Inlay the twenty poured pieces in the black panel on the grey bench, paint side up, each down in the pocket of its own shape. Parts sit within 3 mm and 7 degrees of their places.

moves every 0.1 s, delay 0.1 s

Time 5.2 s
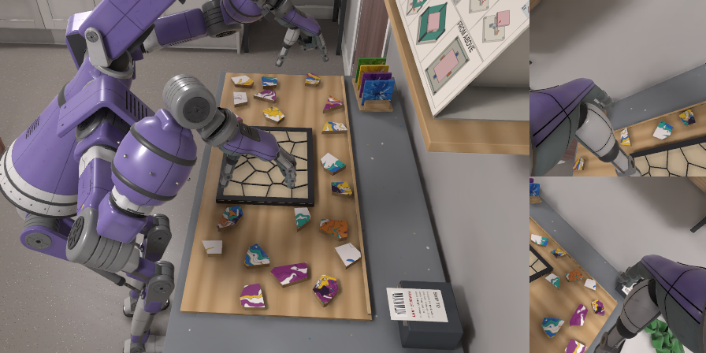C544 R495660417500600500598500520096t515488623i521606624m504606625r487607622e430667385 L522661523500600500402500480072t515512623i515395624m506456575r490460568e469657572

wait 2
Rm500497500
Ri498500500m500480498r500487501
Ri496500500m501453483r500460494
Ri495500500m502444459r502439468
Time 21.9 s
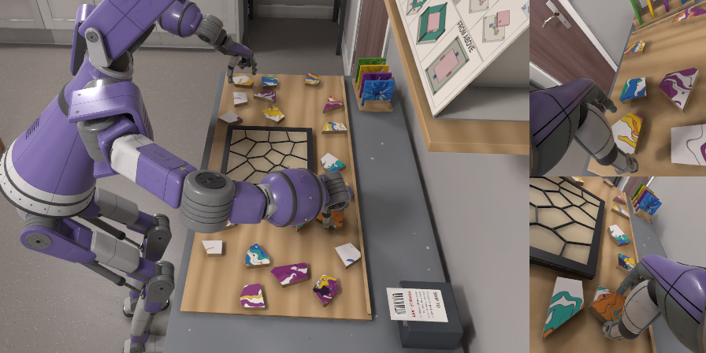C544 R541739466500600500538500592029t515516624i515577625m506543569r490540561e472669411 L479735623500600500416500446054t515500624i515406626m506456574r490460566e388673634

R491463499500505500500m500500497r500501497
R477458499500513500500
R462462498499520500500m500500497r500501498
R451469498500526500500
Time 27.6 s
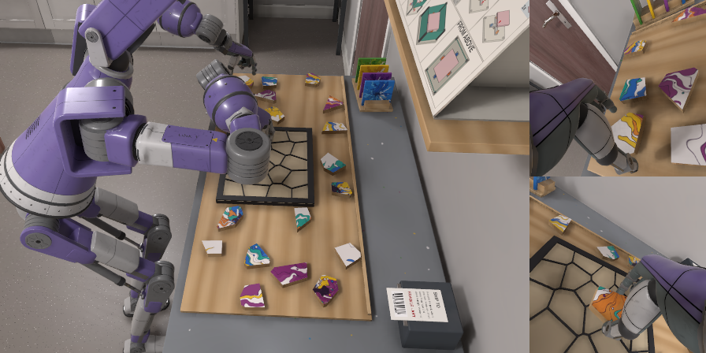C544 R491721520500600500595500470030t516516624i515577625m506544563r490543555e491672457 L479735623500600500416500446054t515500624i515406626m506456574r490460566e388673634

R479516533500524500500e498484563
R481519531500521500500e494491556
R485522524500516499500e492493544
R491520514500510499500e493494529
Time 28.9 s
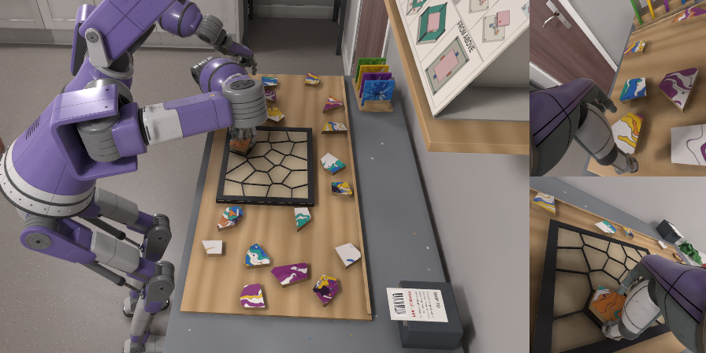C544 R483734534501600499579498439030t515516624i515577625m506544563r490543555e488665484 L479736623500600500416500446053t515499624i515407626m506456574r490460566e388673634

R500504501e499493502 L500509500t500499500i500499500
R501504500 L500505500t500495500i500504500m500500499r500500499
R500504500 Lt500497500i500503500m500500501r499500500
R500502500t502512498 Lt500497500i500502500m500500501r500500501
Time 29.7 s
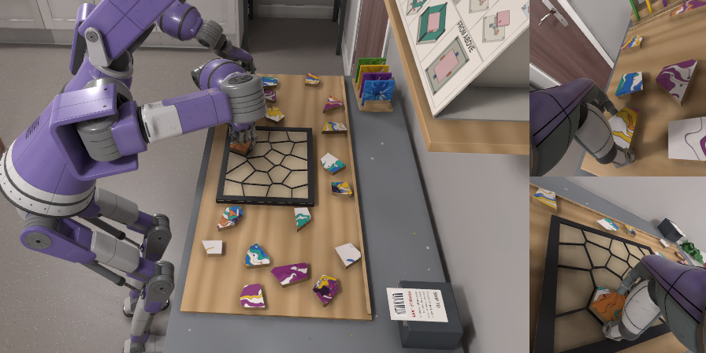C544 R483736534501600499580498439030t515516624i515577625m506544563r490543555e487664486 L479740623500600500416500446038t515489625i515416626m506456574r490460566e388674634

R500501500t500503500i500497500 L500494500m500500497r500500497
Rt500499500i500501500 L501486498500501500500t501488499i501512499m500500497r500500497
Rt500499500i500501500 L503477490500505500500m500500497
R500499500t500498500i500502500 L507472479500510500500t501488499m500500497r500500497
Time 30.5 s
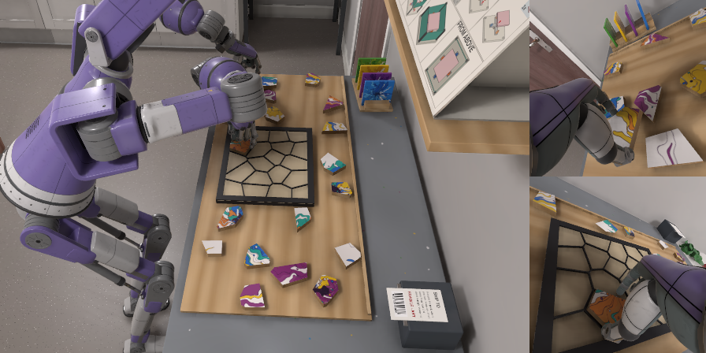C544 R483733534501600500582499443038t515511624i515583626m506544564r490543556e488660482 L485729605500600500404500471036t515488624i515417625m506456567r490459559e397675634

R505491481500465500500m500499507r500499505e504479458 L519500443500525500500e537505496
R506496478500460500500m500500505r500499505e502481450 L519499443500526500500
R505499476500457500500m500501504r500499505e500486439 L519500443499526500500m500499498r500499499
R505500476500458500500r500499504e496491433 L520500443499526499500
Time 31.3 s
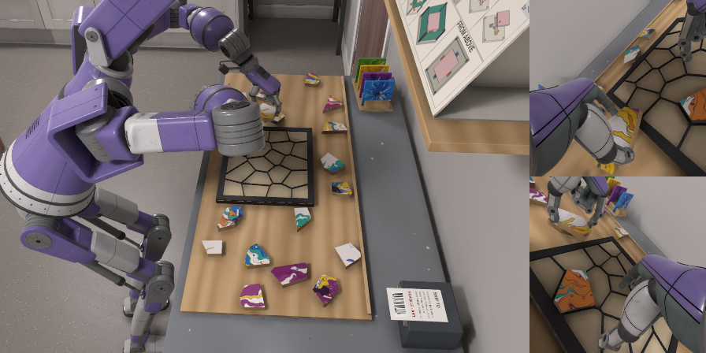C544 R487729515500600500586499550054t515500624i515594625m506544574r490540566e482651431 L501728558500600500410500544036t515488624i515417625m506455563r490458556e432679624

R501501470499460501500e466505438 L518500446500524500500
R500500470500464500500e468495458 L517499451500522499500
R498501472500468500500e472487471 L513502458499519500500
R498498474501473500500e476489478 L512498465499516499500
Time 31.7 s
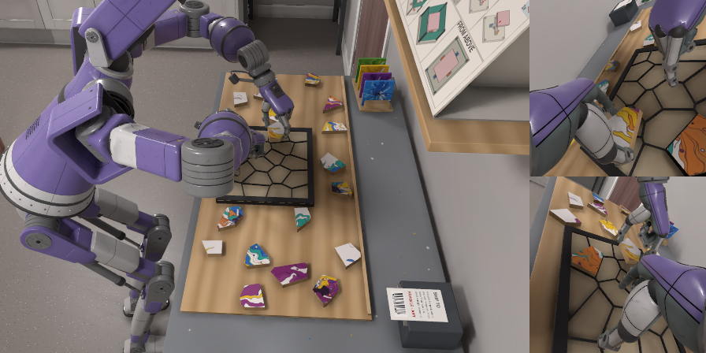C544 R487730504500600499552501586054t515500624i515594625m506544574r490540566e472651414 L508729538500600500428500569036t515488624i515417625m506455563r490458556e445680614

R498500475500477500500e480503479 L510500470500514500500
R498499474500477500500e480516476 L511499470500514499500
R492500466499475500500e473533469 L512501464499516499500
R487500455500472500500e463541465 L514501457499519500500
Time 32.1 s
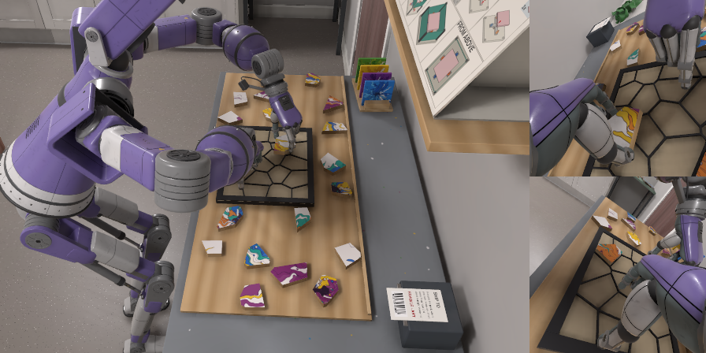C544 R486729493500600500519500598054t515500624i515594625m506544574r490540566e463652404 L513728524500600500445500583036t515488624i515417625m506455563r490458556e455681603

R483502448500473500500e458539468 L515502455500520500500
R480506446500476500500 L515504455500520499500
R482510456499483500500 L512508465500516499500
R489514474499491501500 L506511481500509500500
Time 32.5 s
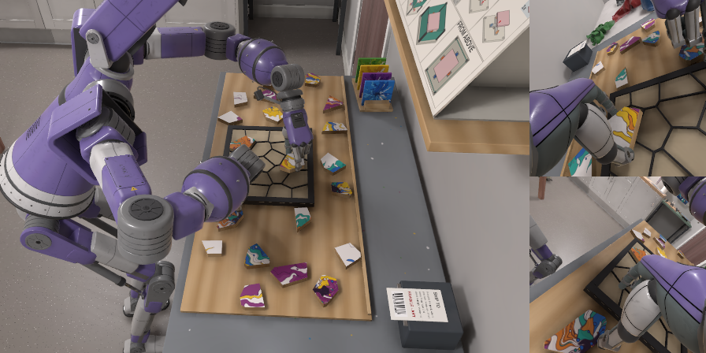C544 R480730473501600501482499598054t515500624i515594625m506544574r490540566e446668390 L519729506500600499470501596036t515488624i515417625m506455563r490458556e465684585

R496515489498496501500 L503511493
L501507500
Lt502487499i500511499r500499500
hold
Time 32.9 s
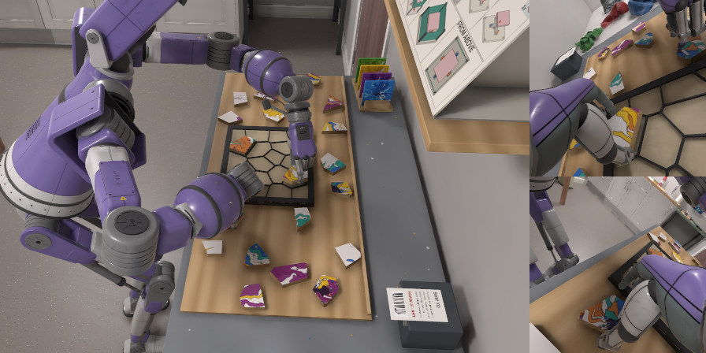C544 R477735466500600500474500597054t515500624i515594625m506544574r490540566e441671389 L521733501500600499478501598036t515488624i515417625m506455563r490458556e467686578

hold
R500506500t500506500i500495500 L500502501
R500511500t500512500i500490500 L501504502499500499500
R500512500500501500500t500508500i500493500 L501505502
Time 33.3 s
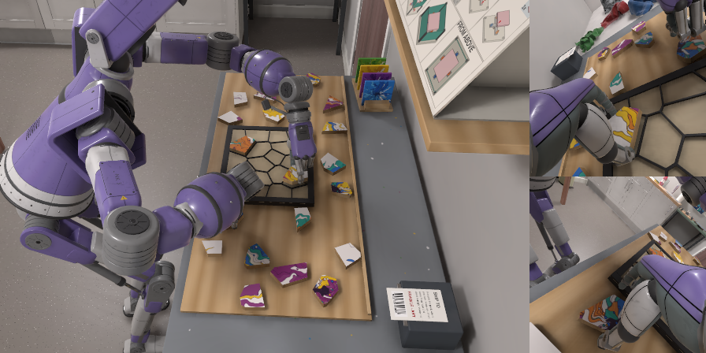C544 R477736466500600500474500597052t515501624i515593626m506544574r490540566e441671389 L521734501500600499478501598036t516487625i514417625m506455563r490457556e467686578

R500509500t500505500i500496500m500500499r500500499 L500504501
Ri500499500m500500501r500499500 L499504500
R500502500m500500501r500499500 L500504500t499488499
Rt500506500i500494500m500500499r500500499 L500503500
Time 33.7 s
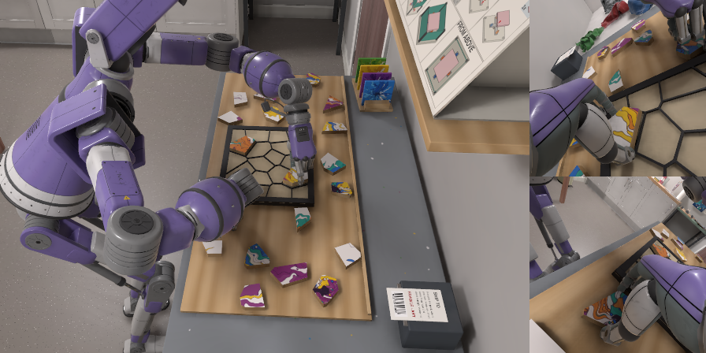C544 R477740466500600500475500597040t515509624i515585626m506544574r490540566e442671389 L521736501501600498478502598036t516487625i514417625m506455563r490457556e467688578

R500500500t500500501i499500500m500500499r500501500
Rt500504500i500496500
Rt501508500i501492500m500500498r500501498
R500499500t500512499i501488499m500500497r500500497 Lt500491499i501509500
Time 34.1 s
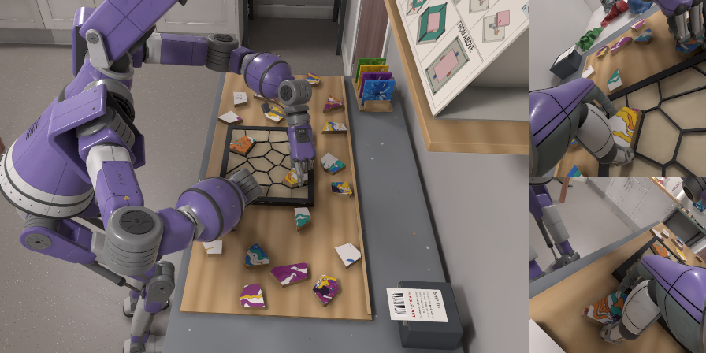C544 R477740466500600500475500597038t515511625i515584626m506544573r490540566e442671389 L521736501501600498478502598036t515487625i514417625m506455563r490457556e467688578

R500495500m500500497r500500497 Lt500497500i500503500
R500489501t500512499i501488499m500500497r500500497 L500501500t500501500i500499500
R501480506m500500497r500500497 Li500499500
R504473515m500500497 L500499500t500502500i500498500
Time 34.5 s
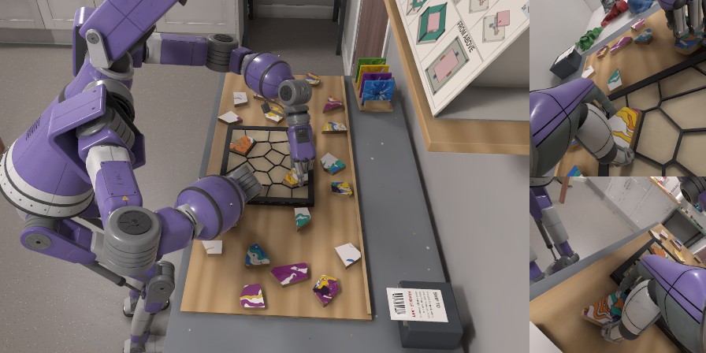C544 R478735466500600500475500597036t515512625i515583625m506544569r490541561e442670389 L521737501501600498478502598039t515489625i514415625m506455563r490457556e467688578

R509477530500501500500m500500497r500501497 L500492500t500502500i500498500
R513485544500502500500 L502485504t500506500i500495500m500500502r500501502
R514494550501503500500t501512499m500500497r500501497 L510484520501502496500i500497500m500501506r500501505e498488510
R514498552501503500500e546486533 L520486538502504492500r500501505e496487517
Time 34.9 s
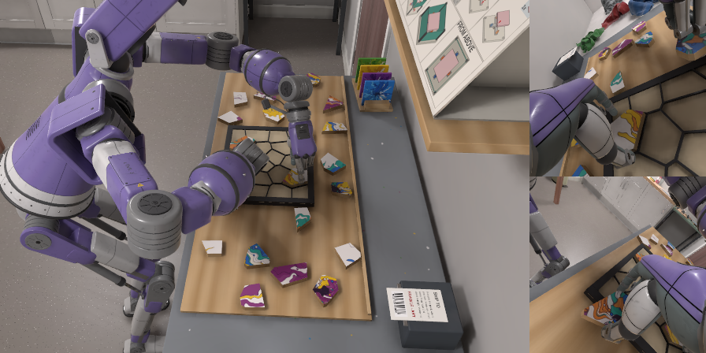C544 R482728482500600500477500597036t515512625i515583625m506544566r490542558e457663397 L523732504503600499479502598045t515493625i514411625m506456565r490458558e467686580

R515500554501503500500e545491537 L526491551502506489500i501500500m500500506r500501505
R515501553501503500500m500501498r500501499e541492540 L528498556502507488500m500500506r500501505
R515500552501504499500e536490542 L529500558502507487500r500501504
R515500552501504499500e533490546 L529501559502507487500m500500503r500501503
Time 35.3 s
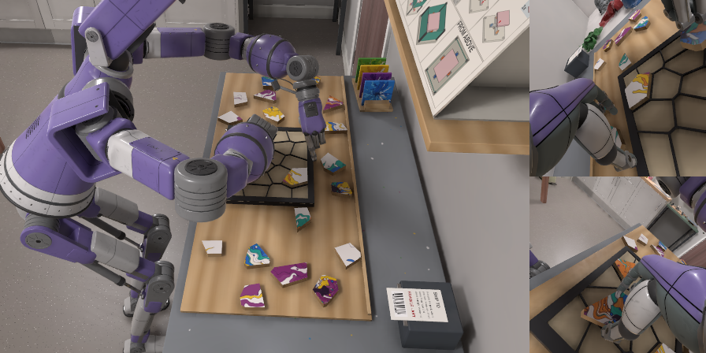C544 R487728502499600500481500598037t515512625i515583625m506544564r490542556e471660410 L533729524518598501487501599046t515495625i515411625m506456572r490459564e464684587

R515501553501503500500e530492548 L530500560502507487500
R515502551501503500500 L529501557502507487500m500500501
R513505545 L528506554501506488500
R511508536501502499500 L524510547501505489500
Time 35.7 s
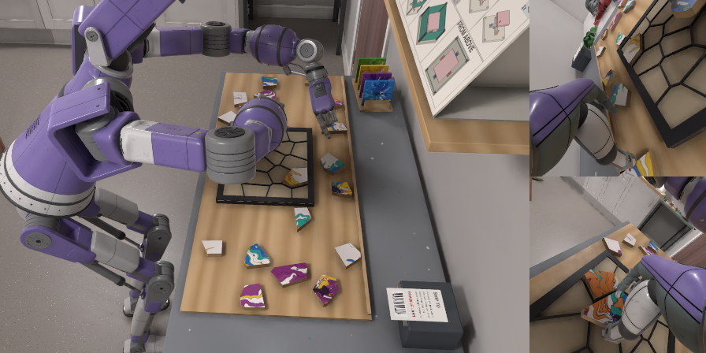C544 R493729524499600501485499599037t515512625i515583625m506545563r490543556e483657430 L546730549536593500498501600047t515495625i515411625m506456574r490460566e461685592

R507511520 L515514529501504493500
R503511507500501499500 L507515512
R501508500 L502510502501500499500
L500504500
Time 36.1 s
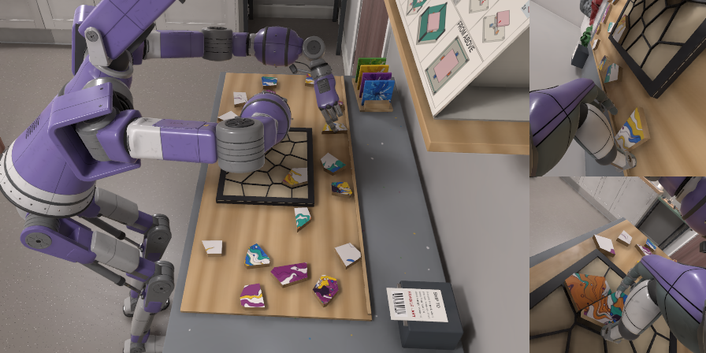C544 R495733532500600501487499599037t515512625i515583625m506545563r490543556e487659440 L552735560543590499502500600046t515495625i515411625m506456574r490460566e463687589

hold
hold
R501502499 L501502500t500498500i500503500
R501504499 L501505500t500493500i500509500
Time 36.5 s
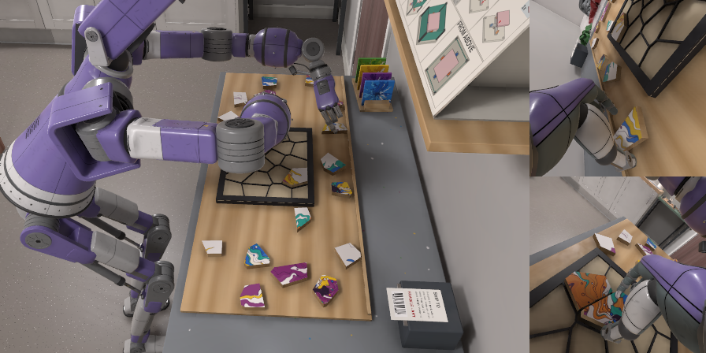C544 R495733531500600501487499599037t515512625i515583625m506545563r490543556e487659440 L552736560543590499502500600046t515495625i515411625m506456574r490460566e462687589

R500505499 L501506500500501500500t500489500i500512500
R500505500 L500506500t500489500i500512500
R500504500 L500507500t500490500i500505500
R500504500e501498503 L500508500t500492500i500505500
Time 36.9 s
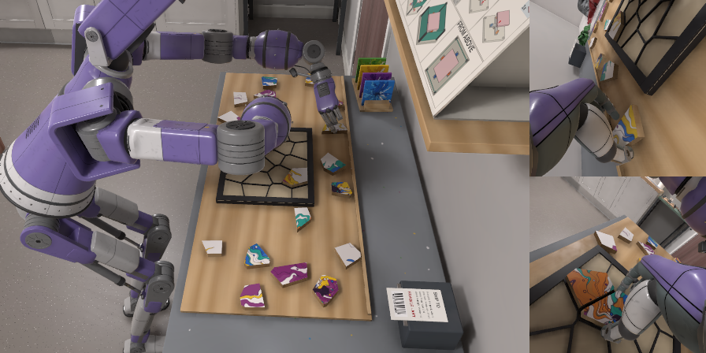C544 R495736531500600501487499599037t515512625i515583625m506545563r490543556e488660440 L552738560543590499503500600029t515484625i515424625m506456574r490460566e463688588

Re500497502 Lt500501500
Lt500496499i500510499m500500498r500500498
Lt501492498i501513498m500500497r500500497
Lt501489498i501513498m500500497
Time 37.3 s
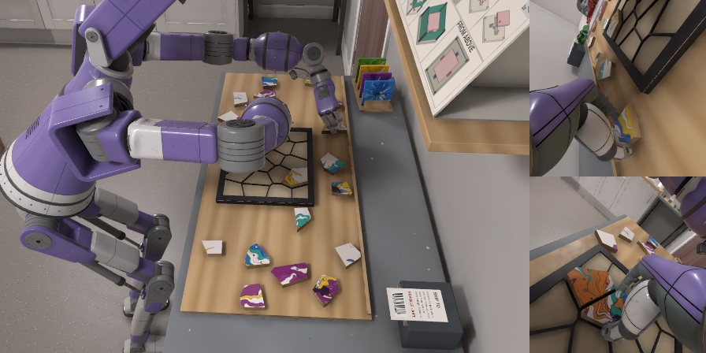C544 R495736531500600501487499599037t515512625i515583625m506545563r490543556e488660440 L552740560543590499503500600024t515481624i515429625m506456573r490460565e463689587

Rt501509499i500492499 Lt501488498m500500497r500500497
Rt500503500i500497500 Li501512497m500500497r500500497
R500501500t500499500i500501500 Lm500500497
Rt500499500 Lm500500497r500499497
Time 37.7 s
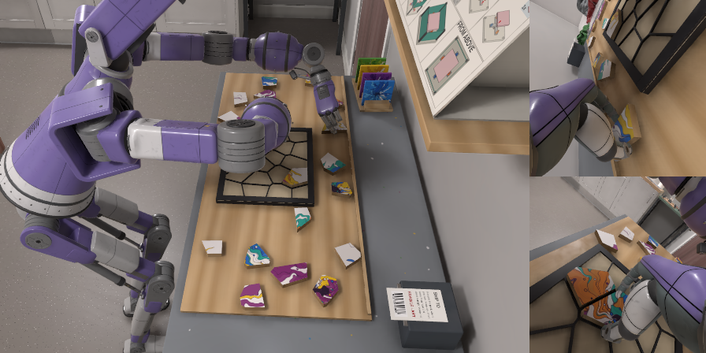C544 R495736531500600501487499599038t515511625i515583625m506545563r490543556e488660440 L552740560543590499503500600022t515481624i515430625m506456569r490459561e463689587

R500499500t500498500i500502500 L500499500
R500492500500501500500t500498500i500502500 L500494500t500488498i502511498m500500497r500499497
R504485497t500496500i500504500 L499486500500498500500
R519483486500502500500t500496500m500499503r500499502 L496476495500492500500m500500497r500499498
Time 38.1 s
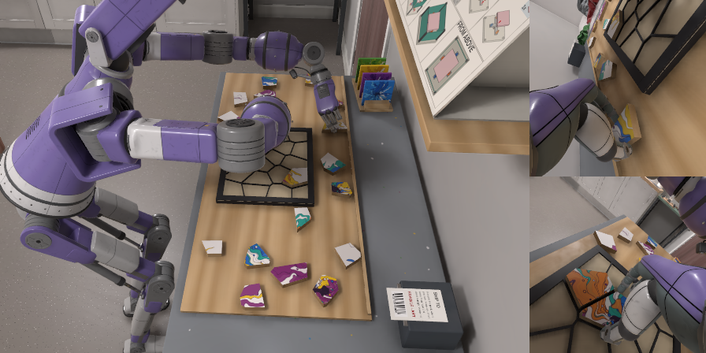C544 R496733531500600501488499599042t515508625i515586625m506545563r490543556e487659439 L552737559543590500502500600023t515481624i515430625m506456565r490458557e462688589

R536485475500504500500m500500506r500499505 L491471490500485500500e485491532
R543492469500506500500m500500506r500497507 L486479483500478500500e481489535
R545497467500506500500m500500506r500498506 L481490479500473500500m500499499r500499499e483490530
R545500468500506500500m500499505r500499505 L479498476499471500500e488495519
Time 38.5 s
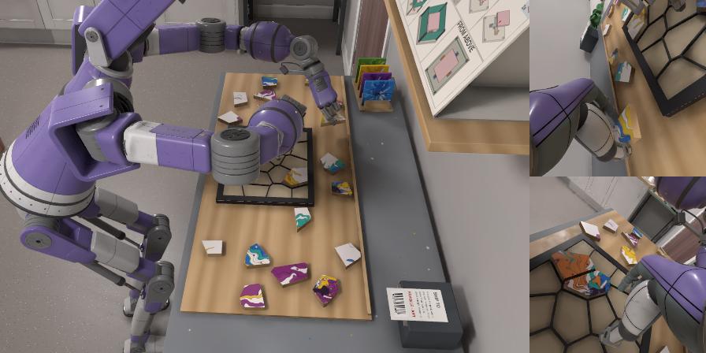C544 R513729519500600501495499600046t515505625i515588625m506544569r490540563e485662431 L547729554542590514472499596023t515481624i515430625m506456563r490457556e456684602

R546500468499506500500m500499504 L480499475498470500500e495497508
R548500467499506500500m500500503 L480499474498468500500
R550501464500506500500 L479500473499465500500
R553501462500507499500m500500501e503508506 L478499472500463500500
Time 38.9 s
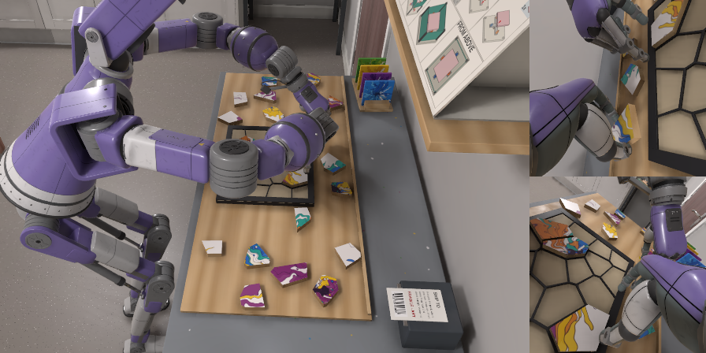C544 R530729507499600500502500600046t515505625i515588625m506544574r490540566e484665430 L539729545534590527437500578023t515481624i515430625m506455563r490457555e454684603

R551505463499507499500 L478500472500462500500
R545509468499506499500 L479500473500462499500
R527515481 L480504476500465499500
R512515493 L483507480500471500500
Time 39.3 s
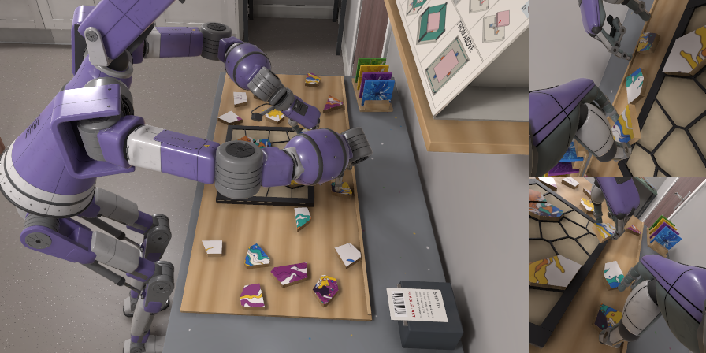C544 R550732493500600501511499599046t515505625i515588625m506544574r490540566e486670434 L529729534516590540406501535023t515481624i515430625m506455563r490457555e461686592

R503509498 L490511488500482500500
R501503500 L496513495500492501500
L499509500
hold
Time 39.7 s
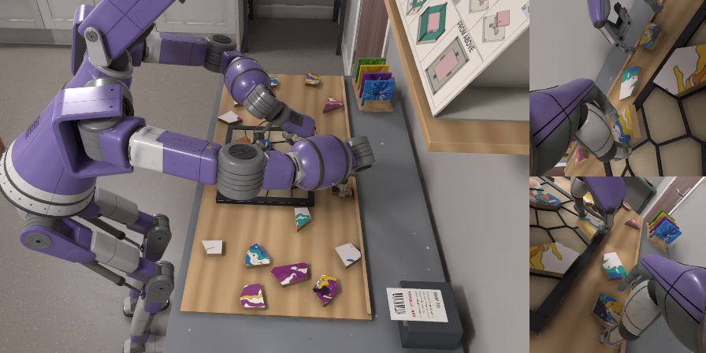C544 R551735492500600500511500599046t515505625i515588625m506544574r490540566e487673437 L525733530506590543401501513023t515481624i515430625m506455563r490457555e465691581

hold
R500501500t500499500i500499500
R500503500t500505500i500494500 L501502500500500499500
R499506500t500510500i500488500 L501504500
R499507500t500510500i500488500 L501505500
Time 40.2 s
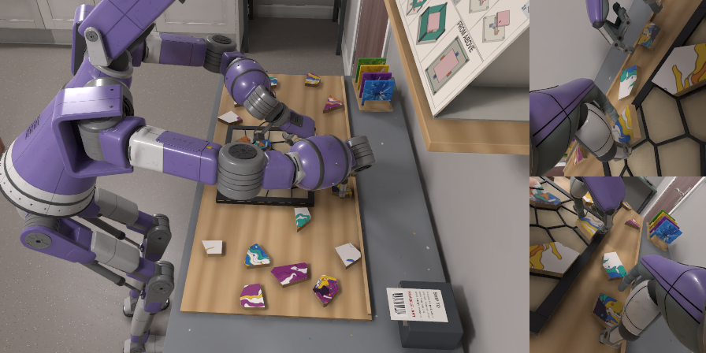C544 R551736492500600500511500599045t515506625i515587625m506544574r490540566e487674437 L525734530507590543401501513023t515481624i515430625m506455563r490457555e465691581

R500508500t500509500i500490500 L500505500
R500507500t500508500 L500505500t502488498
R500506500t500501500i500496500 L500504500
R500504500t501505499i501492499m500500497r500500498 L500502500
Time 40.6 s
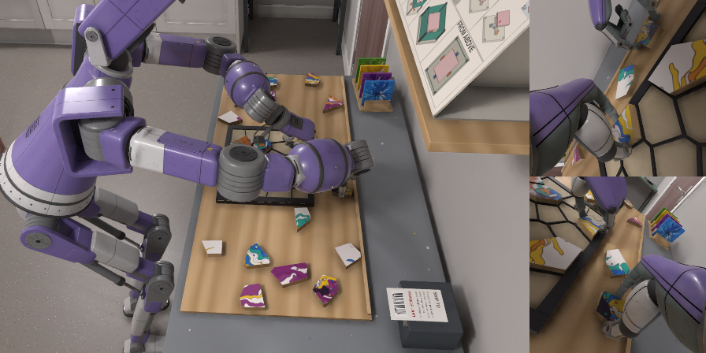C544 R551739492500600500511500599026t515517625i515574625m506543574r490540566e487675437 L525736530507590543401501513023t515481624i515430625m506455563r490457555e464692581

Rt500509498i501488497r500500497
Ri501489498m500500497
Rt500512498i501488498m500500497r500500497
Rt501512498m500500497r500500497 Lt501491499i501509498
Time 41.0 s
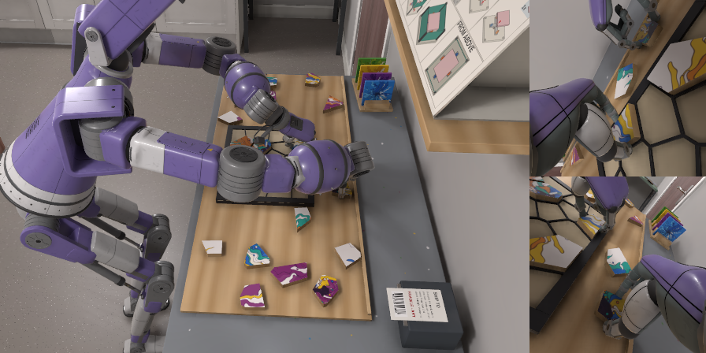C544 R551740492500600500511500599025t515518624i515571625m506543571r490540563e487676437 L525736530507590543401501513023t515481624i515430625m506455563r490457555e464692581

R500496500m500500497 L500501500t500497500i500503500
R500491500m500500497r500500497 Lt500501500i500499500
R498483501500501500500 L500501500t500501500i500498500
R494477504500502500500m500500497r500501497e497482490 L500500500t500501500i500498500
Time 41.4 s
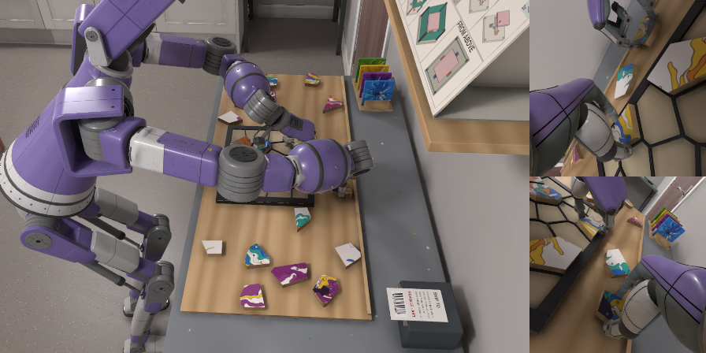C544 R551738492500600500512500599024t515518624i515571625m506544567r490540559e487674436 L525736530507590543401502513025t515482625i515429626m506455563r490457555e464692581

R484477512500507500500 L500493501t500502500i500497500e502493501
R473482519500511501500m500500497 L502486504500501500500t500505500i500492500m500500502r500501502
R465489524501514500500m500501498r500501499 L510483520498505500500t500510500i500487500m500501506r500501505
R462496526501515500500 L519485539496510501500r500501505
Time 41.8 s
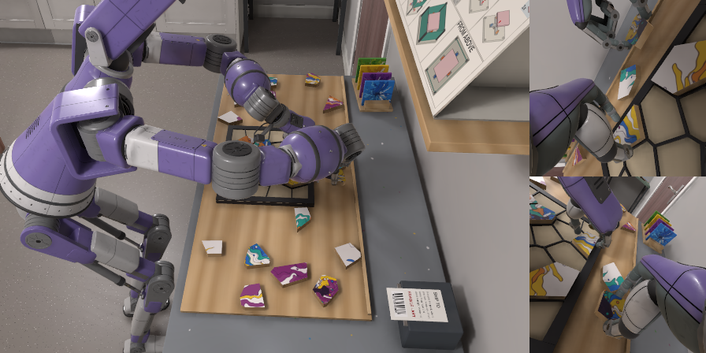C544 R545730497500600500521500598024t515518624i515571625m506544565r490541557e485666430 L526734531507590543401502514029t515484625i515426626m506455563r490457556e465690582

R460499529501516500500e493470495 L526490555495514502500t500505500m500500506r500501505
R461499529501515501500m500501499r500501499e496470502 L528496560495516502500t500501500m500500506r500501505e477492544
R461500527501515501500e498475507 L528499561495516502500r500501504e478492537
R462500526501515501500e500485508 L529498559494516502500r500501503e482492527
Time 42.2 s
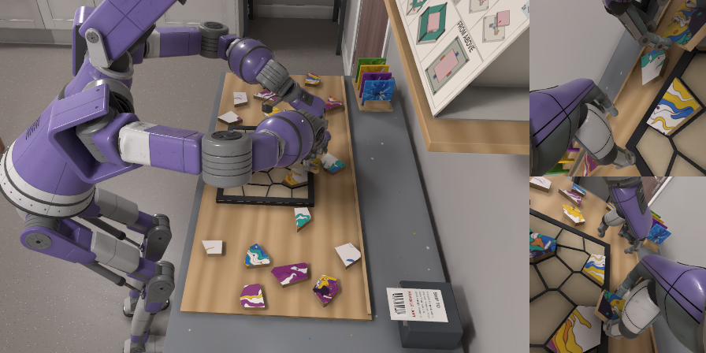C544 R527728509501600500544499590025t515518624i515571625m506545563r490543556e481653428 L537729554513593534406500534042t515492625i515415626m506456572r490459563e455686602

R462503526500515501500e503495510 L529501559495516503500m500500501r500501502e488494517
R464502526501516500500 L530499561495516502500
R471505521501513500500 L527503556495515502500
R478508516501510500500 L524508550496513503500
